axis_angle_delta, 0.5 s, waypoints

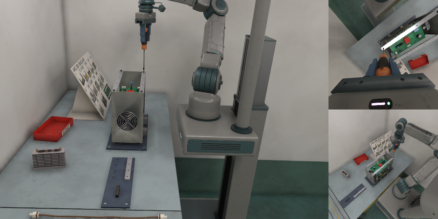R 338 -183 412, 0 0 -100, 50 86 0, 33. Base. Camera 320 1250 639, -6 -92 -38, -100 4 6

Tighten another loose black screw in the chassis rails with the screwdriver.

position: 0.1 0.0 -0.8; rotation: -0.01 0.01 -1.00 2.0; gripper: 2.2
base: 0.0 0.0 0.0
